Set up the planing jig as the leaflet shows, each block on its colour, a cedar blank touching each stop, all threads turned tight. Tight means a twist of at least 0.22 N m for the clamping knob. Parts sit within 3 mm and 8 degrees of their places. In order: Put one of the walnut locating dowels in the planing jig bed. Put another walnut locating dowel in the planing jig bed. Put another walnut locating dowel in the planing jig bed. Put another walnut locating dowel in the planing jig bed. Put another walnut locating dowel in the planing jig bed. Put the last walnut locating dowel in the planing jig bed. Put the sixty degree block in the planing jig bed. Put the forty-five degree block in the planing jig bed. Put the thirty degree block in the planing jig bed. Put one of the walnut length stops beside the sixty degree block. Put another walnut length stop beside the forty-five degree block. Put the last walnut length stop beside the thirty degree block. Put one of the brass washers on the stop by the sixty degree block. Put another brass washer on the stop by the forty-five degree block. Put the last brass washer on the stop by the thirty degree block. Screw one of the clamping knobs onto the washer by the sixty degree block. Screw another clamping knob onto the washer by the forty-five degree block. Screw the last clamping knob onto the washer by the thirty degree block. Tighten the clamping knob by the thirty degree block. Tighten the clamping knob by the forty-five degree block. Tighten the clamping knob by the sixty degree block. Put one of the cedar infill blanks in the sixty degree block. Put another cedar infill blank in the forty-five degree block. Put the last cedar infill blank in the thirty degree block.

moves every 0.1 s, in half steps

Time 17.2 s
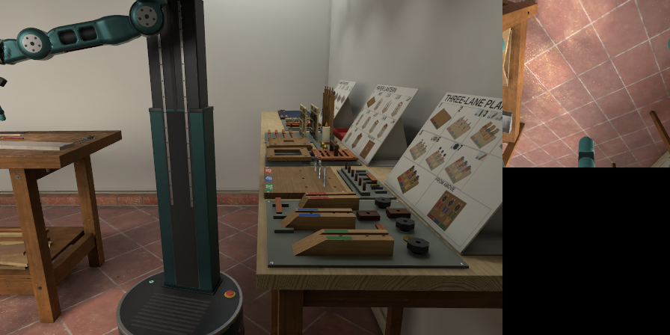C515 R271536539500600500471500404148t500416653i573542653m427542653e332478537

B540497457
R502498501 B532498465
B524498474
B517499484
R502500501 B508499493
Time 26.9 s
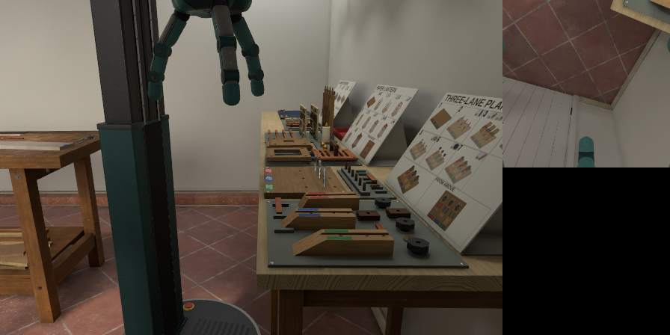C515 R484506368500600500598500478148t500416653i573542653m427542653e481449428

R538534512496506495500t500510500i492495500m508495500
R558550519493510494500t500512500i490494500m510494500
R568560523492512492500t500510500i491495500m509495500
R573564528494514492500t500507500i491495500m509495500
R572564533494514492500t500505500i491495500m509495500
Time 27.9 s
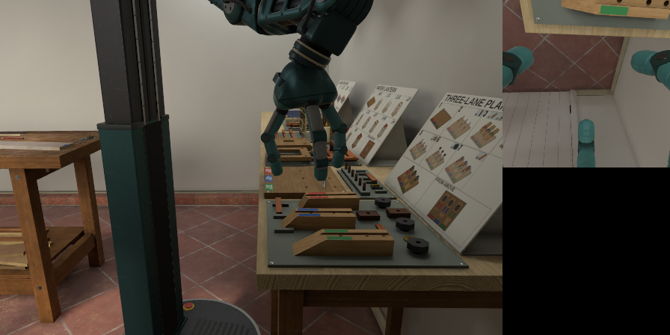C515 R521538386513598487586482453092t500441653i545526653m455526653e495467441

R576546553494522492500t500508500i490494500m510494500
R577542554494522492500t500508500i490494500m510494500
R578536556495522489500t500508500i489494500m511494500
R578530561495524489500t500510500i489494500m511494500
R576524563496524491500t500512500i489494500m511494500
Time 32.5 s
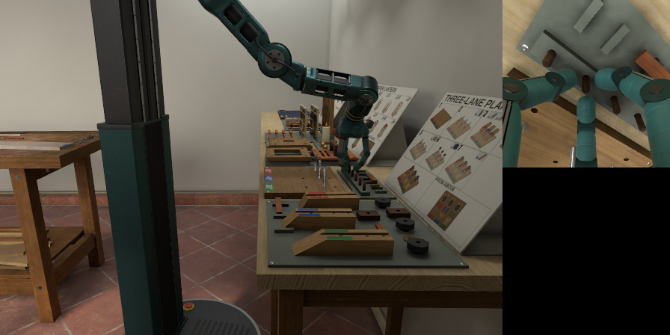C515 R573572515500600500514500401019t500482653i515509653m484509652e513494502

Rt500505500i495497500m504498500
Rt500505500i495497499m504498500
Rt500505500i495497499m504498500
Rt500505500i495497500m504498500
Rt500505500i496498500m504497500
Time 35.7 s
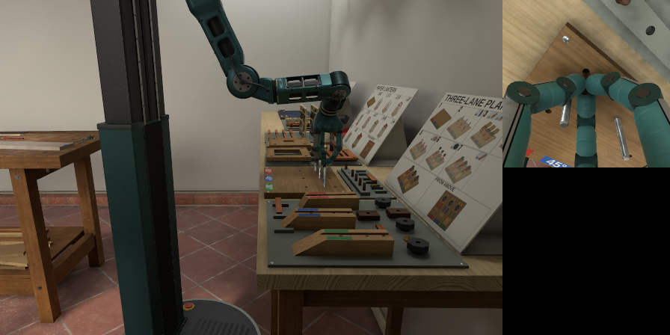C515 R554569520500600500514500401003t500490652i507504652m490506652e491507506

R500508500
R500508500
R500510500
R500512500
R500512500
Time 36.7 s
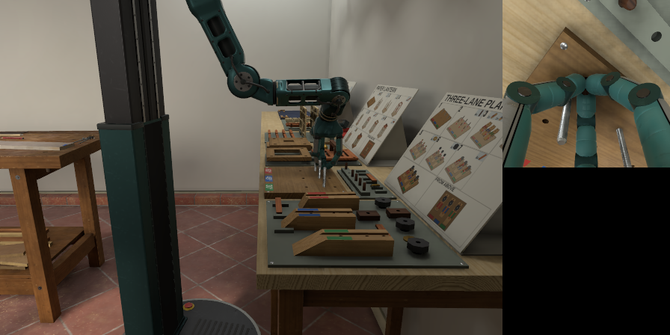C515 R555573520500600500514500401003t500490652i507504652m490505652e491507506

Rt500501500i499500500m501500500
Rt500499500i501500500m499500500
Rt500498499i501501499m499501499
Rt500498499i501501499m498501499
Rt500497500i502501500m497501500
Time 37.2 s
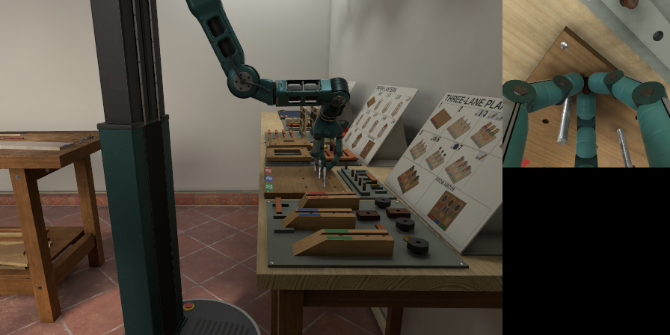C515 R554573520500600500514500401008t500488651i510506652m489507651e491507506

Rt500493501i508504500m494504501
Ri509505500m495503501
Rt500495500i506504500
Rt500498500
Rt500499500
hold
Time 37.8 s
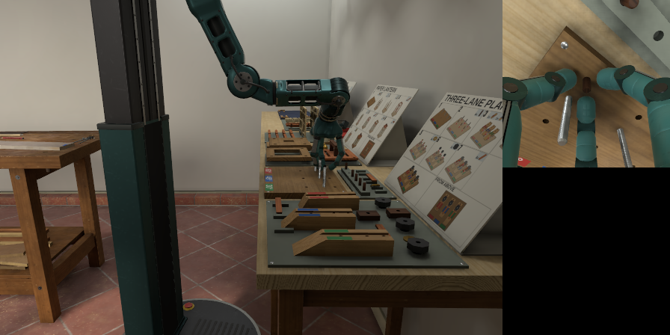C515 R554573520500600500514500401023t500481652i518510652m483510653e491507506

R501490497
R503470497
R517462484
R541464463
R558474447
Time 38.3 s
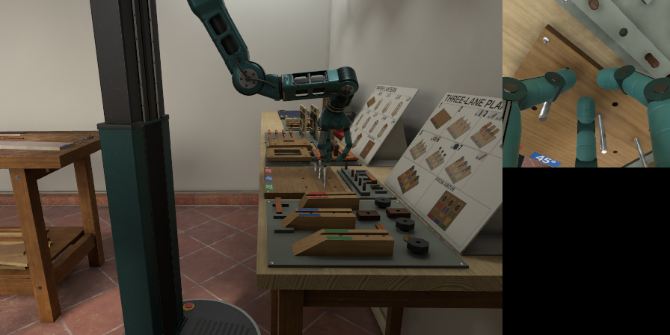C515 R560565515500600500514500401023t500481652i518510652m483510653e495505504

R567484442
R556490448
R541492463
R524496479
R510498492
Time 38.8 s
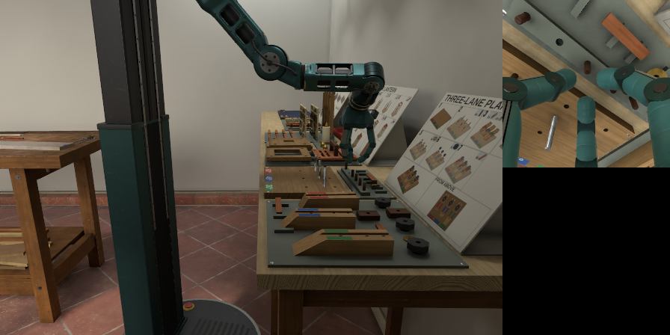C515 R572564504500600500514500401023t500481652i518510652m483510653e510495498

hold
hold
R500514500
R500528500
R502534499
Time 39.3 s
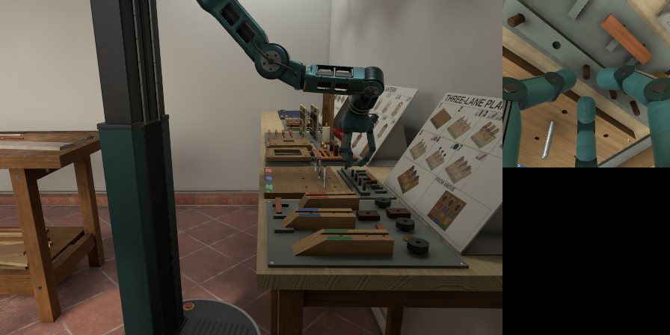C515 R572567504500600500514500401023t500481652i518510652m483510653e511494498

R500532500
R500526500
R500518500
hold
hold
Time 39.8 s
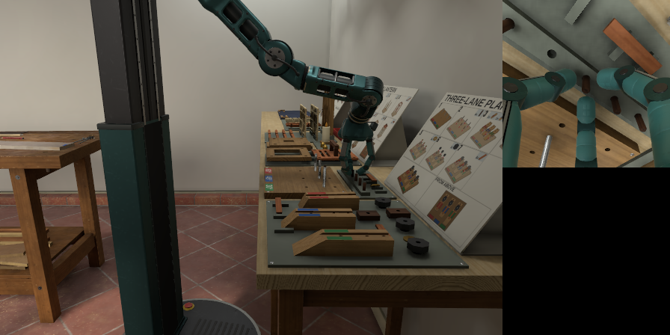C515 R572573504500600500514500401023t500481652i518510652m483510653e514492497

R500500500
hold
Rt500503500i498499500m503499500
Rt500505500i496498500m504497500
hold
Rt500505500i496498500m505497500
Rt500505500i496498500m505497500
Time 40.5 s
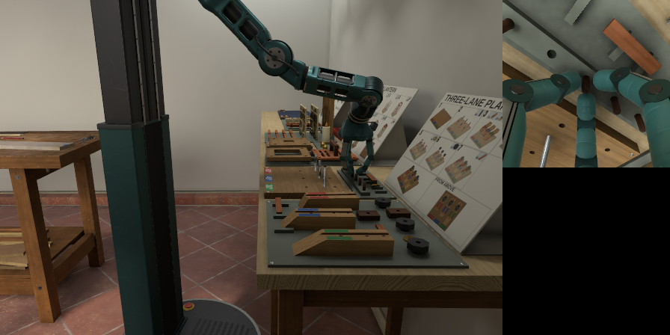C515 R572573504500600500514500401014t500486652i514508652m487507653e513492497

Rt500505500i496498500m505497500
Rt500505500i496498500m505497500
Rt500505500i496498500m505497500
Rt500502499i497498499m504498498
Rt500505496i492495495m509495494
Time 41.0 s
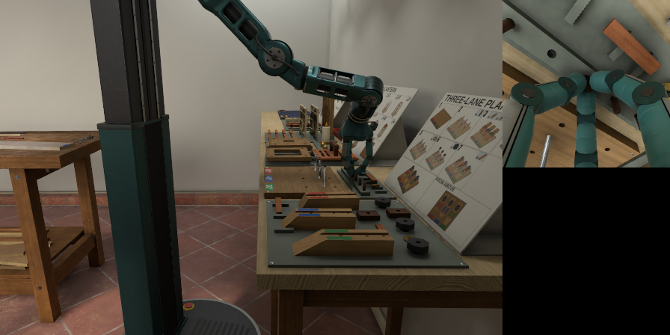C515 R572572504500600500514500401005t500491653i511506653m491505654e513492497

Rt500509494i487492491m514492490
Rt500510494i487492491m514492490
hold
Rm513493492
hold
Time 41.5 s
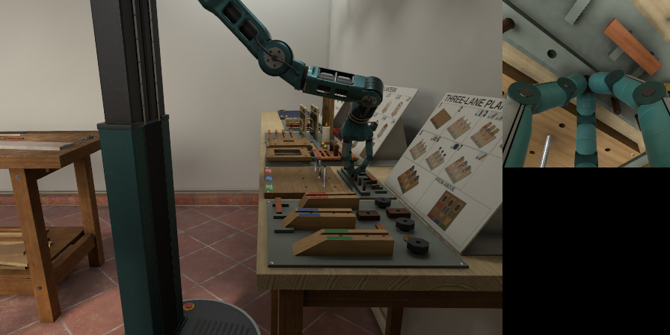C515 R572573504500600500514500401003t500491652i510506652m493504652e513492497

hold
R501488502
R498476501
R481468495
R461466490
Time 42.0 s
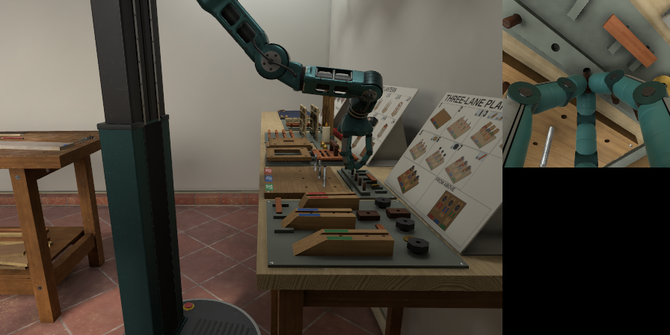C515 R571568504500600500514500401003t500491652i510506652m493504652e510496498

R437478485
R423490482
R433496485
R454500489
R476502495
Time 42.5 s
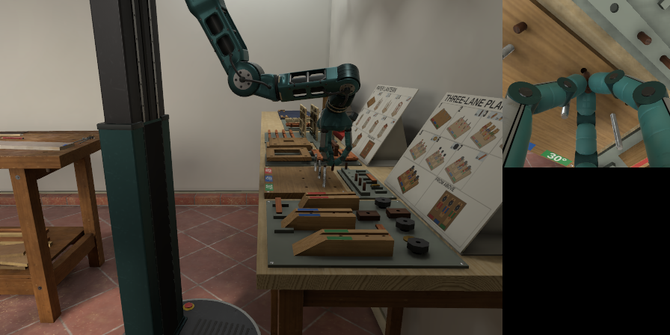C515 R555565500501600500514500401003t500491652i510506652m493504652e493506498

R493502499
hold
hold
R498510501496500495500
R494518500494500490500
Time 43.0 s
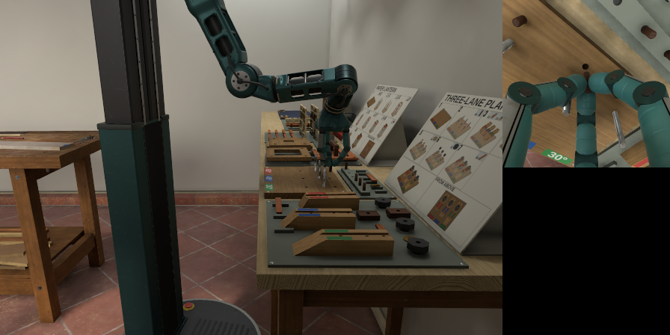C515 R554566500501600499514499401003t500491652i510506652m493504652e491507499

R494518500
R498514501
R502512499
R502512499
R500510500
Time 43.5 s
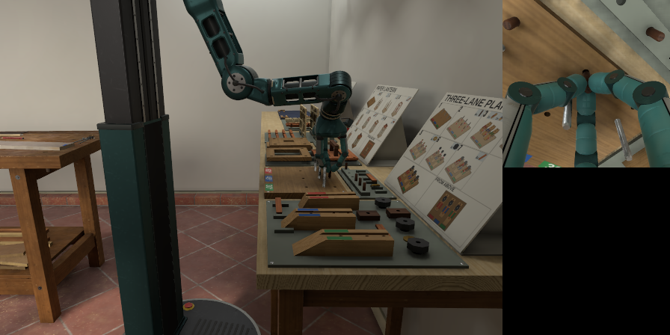C515 R553570500504600497514497401003t500491652i510506652m493504652e489508499

R500508500
R500510500
R500510500
R500510500
R500510500
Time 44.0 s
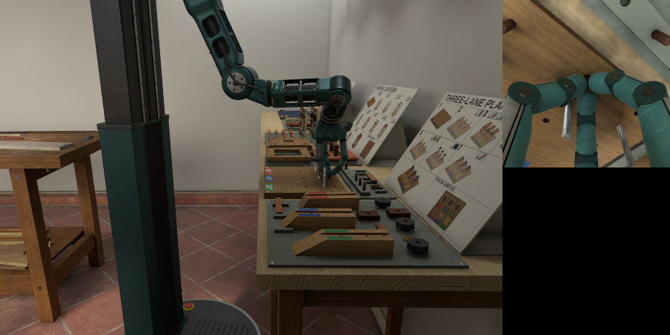C515 R553572500504600497514497401003t500491652i510506652m493504652e489508499

hold
hold
hold
Rt500505498i494496497m507496497
Rt500499500i499500500m501500500
Ri501500500m499500500
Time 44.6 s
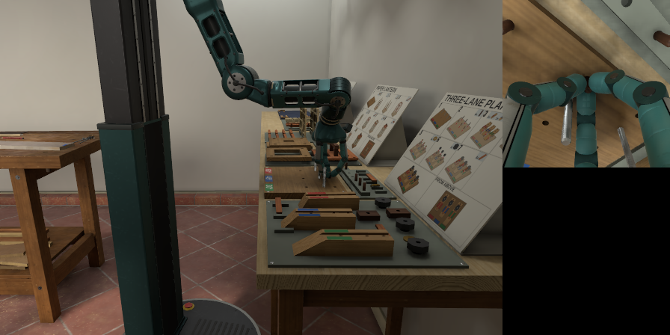C515 R553573500504600497514497401004t500491652i511506652m492505653e489508499

Rt500498499i501501499m499501499
Rt500498499i502501499m498501499
Rt500497500i502501500
Rt500493501i507504501m492505500
Rt500493501i505503501
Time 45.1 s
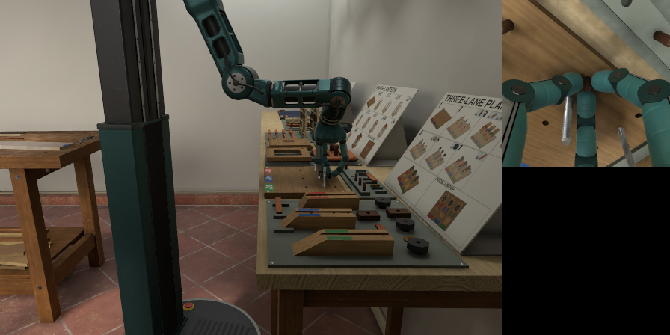C515 R553573500504600497514497401012t500486652i514508652m489506652e489508499

Ri503502500
Rt500497500
hold
hold
R500490500500502500500
R501472497500506500500
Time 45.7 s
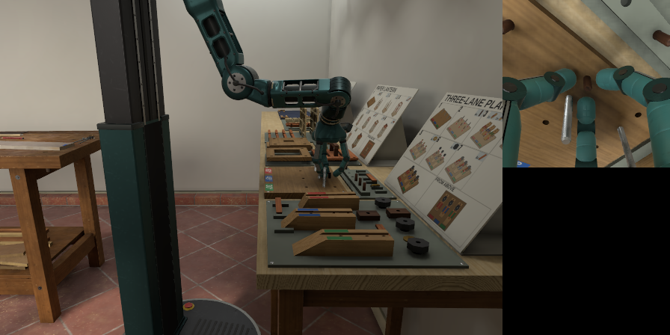C515 R553572500504600497513497401023t500480652i517510652m483510652e489508499

R509466490500514500500
R520472481501524502500
R530480474503532501500
R533486471503536501500
R534490468503536501500
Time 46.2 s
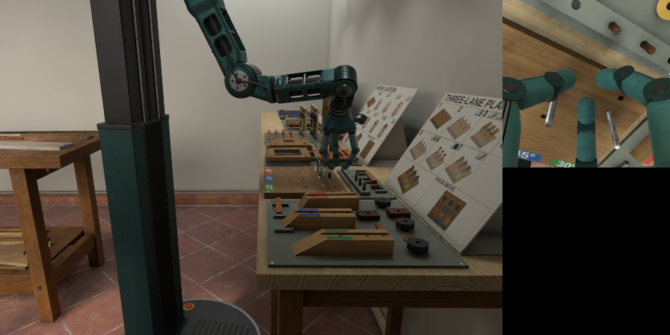C515 R559566494503600498489498401023t500480652i517510652m483510652e492506497

R534492468503536501500
R533494469503536501500
R535494470503536501500
R533496471501534502500
R530498472501532502500
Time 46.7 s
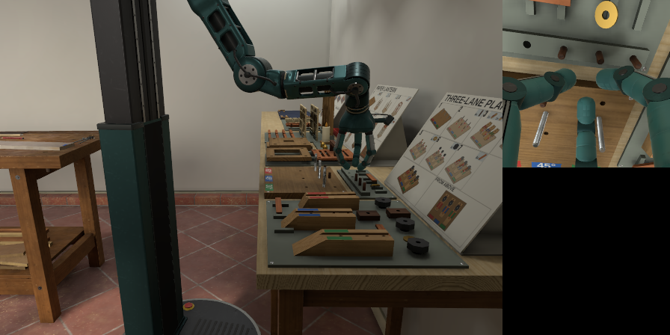C515 R568564486500600499456500410023t500480652i517510652m483510652e499502492

R524498479502524499500
R511498489
hold
hold
hold
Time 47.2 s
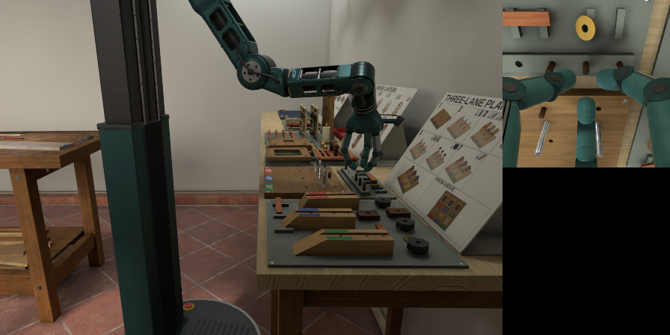C515 R571564483500600500447501415023t500480652i517510652m483510652e500501491

R499514503
R499528503
R498534501
R502532499
R500526500
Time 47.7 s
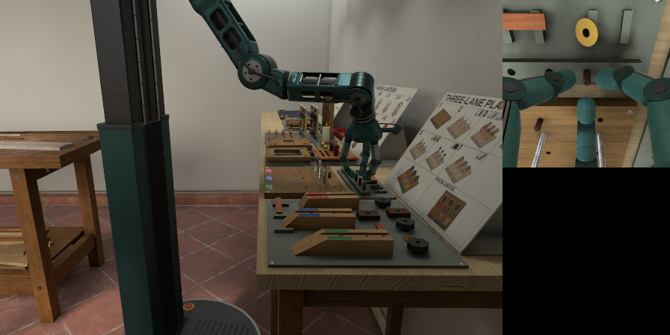C515 R571570483500600500447500415023t500480652i517510652m483510652e501500491

R500518500
R500508500
hold
hold
Rt500504500i497498500m504498500
hold
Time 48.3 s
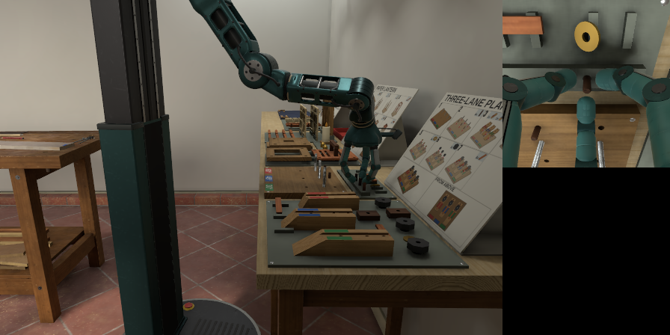C515 R571573483501600500447500415020t500482652i516509652m484509652e501500491

Rt500504500m504498500
Rt500504500i496498500m504497500
Rt500504500m504498500
Rt500504500i496498500m504497500
Rt500504500i496498500m505497500
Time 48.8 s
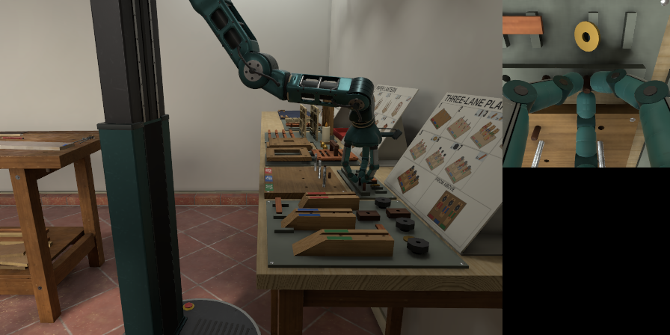C515 R571573483500600500447500415008t500488652i511506652m490506653e501500491

Rt500504500i496498500
Rt500504500i496498500
Rt500503498i496497497m505497496
R500502500t500507496i491495494m510494493
Rt500510494i486492491m515492490
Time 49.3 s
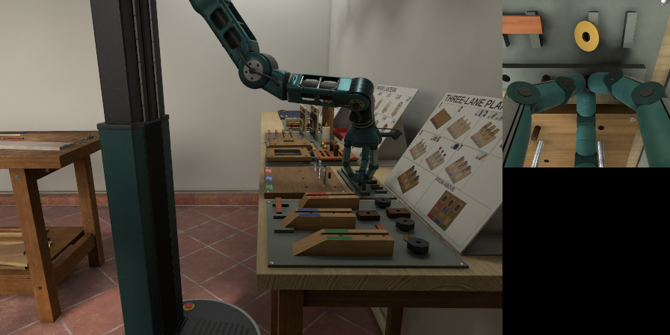C515 R571573483500600500447500415004t500490652i509505652m492505652e501500491

Ri487493492m513492492
hold
hold
R500488500
R500478500498502501500
